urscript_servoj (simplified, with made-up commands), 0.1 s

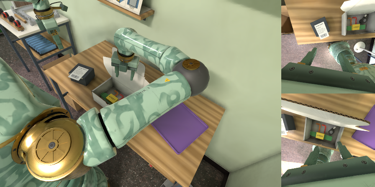R joints 111 33 -106 106 121 -88 78, 476 -113 272, 9 7 -99, 32 -95 -4, 60. L joints 110 57 -91 118 136 -110 71, 425 233 338, 4 -8 -100, -44 -90 5, 72. Torso joints 330. Base. Camera 31 -388 779, 59 24 -77, 49 -87 11
right: servoj([1.9381, 0.5716, -1.8445, 1.8497, 2.1126, -1.5285, 1.3694])
right: rq_move(116)
left: servoj([1.9255, 0.9942, -1.5880, 2.0649, 2.3821, -1.9179, 1.2409])
left: rq_move(88)
set_torso([0.330])
set_base([0.000, 0.000, 0.0000])

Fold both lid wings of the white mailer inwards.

right: servoj([1.8995, 0.6658, -1.7981, 1.8608, 2.0880, -1.5339, 1.1439])
right: rq_move(123)
left: servoj([1.8408, 0.9384, -1.5372, 1.9976, 2.3120, -1.8776, 1.0434])
left: rq_move(107)
set_base([0.000, 0.000, 0.0002])
